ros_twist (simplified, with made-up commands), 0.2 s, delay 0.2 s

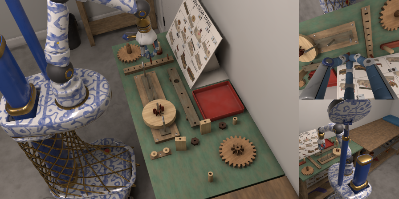R 437 115 1012, 0 1 -100, 57 82 1, 2, tips 0 -9 147, 7 4 147, -8 6 147. Base. Camera 488 -1097 2092, -5 66 -75, 99 -8 -13

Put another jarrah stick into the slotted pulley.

twist: {linear: {x: -0.013, y: -0.249, z: -0.001}, angular: {x: -0.02, y: -0.02, z: 0.57}}
gripper: {position: 0.000}
thumb: {thumb_x: 0.000, thumb_y: 0.000, thumb_z: 0.000}
index: {index_x: 0.000, index_y: 0.000, index_z: 0.000}
middle: {middle_x: 0.000, middle_y: 0.000, middle_z: 0.000}
cmd_vel: {linear: {x: 0.000, y: 0.000}, angular: {z: 0.00}}
